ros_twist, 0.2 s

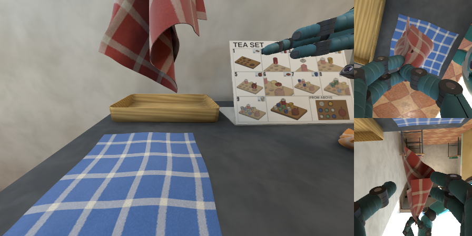R 417 -180 1008, 0 97 -25, -100 0 0, 44, tips 0 -31 146, 12 30 147, -12 30 147. L 407 7 1176, 0 0 -100, -96 -28 0, 0, tips 0 -8 140, 12 -18 144, -12 -17 145. Base. Head 0 23. Camera 192 0 975, 92 0 -39, 0 -100 0

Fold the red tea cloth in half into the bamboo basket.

right_twist: {linear: {x: -0.003, y: -0.004, z: 0.000}, angular: {x: 0.12, y: 0.00, z: 0.00}}
right_gripper: {position: 0.044}
right_thumb: {thumb_x: 0.000, thumb_y: 0.000, thumb_z: 0.000}
right_index: {index_x: 0.000, index_y: 0.000, index_z: 0.000}
right_middle: {middle_x: 0.000, middle_y: 0.000, middle_z: 0.000}
left_twist: {linear: {x: -0.012, y: -0.008, z: 0.003}, angular: {x: 0.01, y: 0.00, z: -0.35}}
left_gripper: {position: 0.000}
left_thumb: {thumb_x: 0.000, thumb_y: 0.000, thumb_z: 0.000}
left_index: {index_x: 0.000, index_y: 0.000, index_z: 0.000}
left_middle: {middle_x: 0.000, middle_y: 0.000, middle_z: 0.000}
cmd_vel: {linear: {x: 0.000, y: 0.000}, angular: {z: 0.00}}
head: {pan: 0.00, tilt: 0.00}
